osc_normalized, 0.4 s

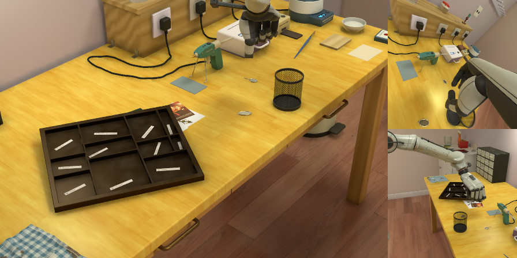R 679 -317 156, 0 0 -100, 8 -100 0, 4, tips 24 48 154, 25 84 156, 9 62 105, -14 57 93, -30 55 84. Camera 444 1224 952, 21 -80 -57, -97 -25 -1

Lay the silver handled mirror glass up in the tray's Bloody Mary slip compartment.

[0.110, -0.278, -0.201, -0.002, -0.010, -0.437, 0.92, 0.000, 0.000, 0.000, 0.000, 0.000, 0.000, 0.000, 0.000, 0.000, 0.000, 0.000, 0.000, 0.000, 0.000, 0.000]
